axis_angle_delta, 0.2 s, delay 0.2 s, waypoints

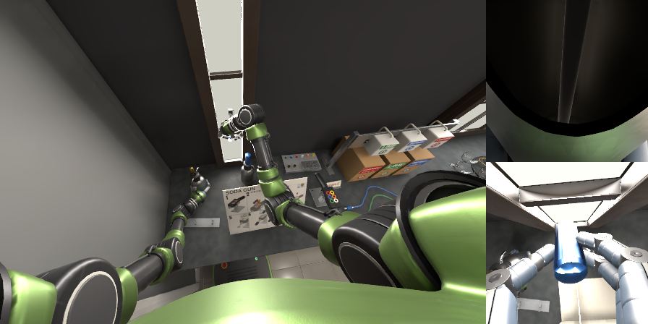R 629 -45 394, 43 1 -90, 0 -100 -1, 20, tips 0 -19 144, 12 18 146, -12 18 146. L 604 167 49, 96 -16 -22, -16 -99 0, 37, tips 0 29 143, 12 -25 144, -12 -26 145. Base. Camera 102 -12 974, 54 -9 -84, -17 -99 0

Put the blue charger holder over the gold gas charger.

right position: -3.0 11.5 -1.9; rotation: 0.21 0.88 0.43 16.0; gripper: 0.6; thumb: 0.0 2.3 -1.1; index: 0.0 -2.3 -1.0; middle: 0.0 -2.0 -0.8
left position: -0.1 0.0 -0.3; rotation: -0.03 0.99 0.16 0.2; gripper: 2.3; thumb: 0.0 -2.4 -0.8; index: 0.0 1.1 -0.1; middle: 0.0 1.9 -0.5
base: 0.0 0.0 0.0
